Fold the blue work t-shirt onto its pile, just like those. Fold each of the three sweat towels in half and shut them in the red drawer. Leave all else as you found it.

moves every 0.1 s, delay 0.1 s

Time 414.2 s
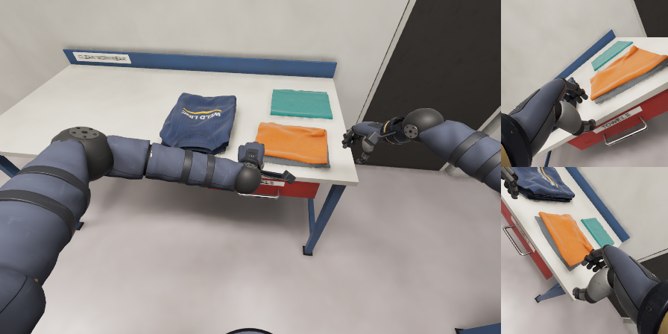C549 R580626369497600507468492594051t515514625i521580625m504580626r487580622l472582610e623572271 L507640369505591542490542410046t515484625i521422626m504423625r487422622l473420610e430573314 E506549

R494490509502505500500 L503510490514500498500m500501500
R494491509502505500500i500501500r500501500 L502511491514500499500i500501500r500501500l500501500
R494491509501505500500t500499500 L502512492514500499500t500499500
R494491509501505501500i500501500m500501500r500501500l500501500 L502513493514500498500i500501500r500501500l500501500
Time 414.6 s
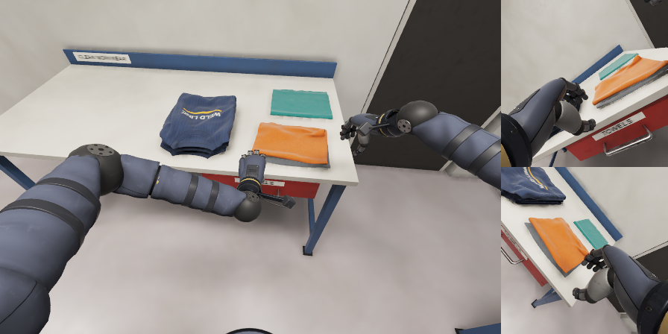C549 R578621374498599511475489596052t515513625i521580625m504581626r487581622l472583610e621571274 L508644365507580560491561421045t515483625i521423626m504424625r487423622l472421610e432582312 E506549

R495492509501505501500 L502515493514500498500m500501500
R494493509501505500500t500499500i500501500r500501500 L501517493515500498500t500499500i500501500r500501500l500501500
R494494509501505500500 L502517494515500498500
R495494509502505500500t500499500m500501500r500501500l501501500 L502518495514500499500i500501500r500501500l500501500e513529484
